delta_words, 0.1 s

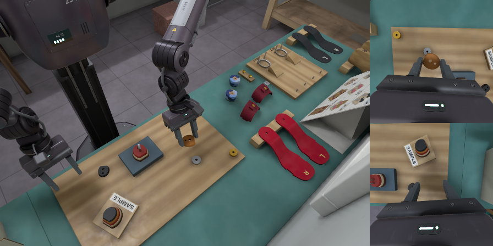R -326 652 273, 25 93 -25, -71 0 -71, 60. L 23 660 417, 22 93 -30, -81 1 -58, 46. Base. Camera 796, 2 81 59, 100 -2 0

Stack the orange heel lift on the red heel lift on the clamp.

R right 1 near 1 L left 53 near 2 cw 19 close 10 B500500500
